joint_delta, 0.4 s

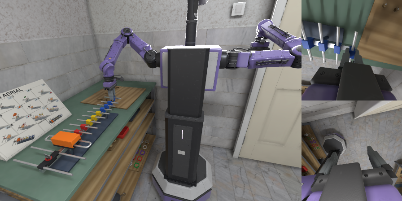R joints 80 104 126 123 -16 -144 79, 322 -442 1066, 0 0 -100, 0 -100 0, 94. L joints 138 45 -113 133 93 -69 -70, -103 498 892, 0 0 -100, 100 3 0, 17. Torso joints 706. Base. Camera -890 -49 1315, 84 29 -45, 29 -95 -5

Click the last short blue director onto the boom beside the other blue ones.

L508514513498512518483483 B500500500
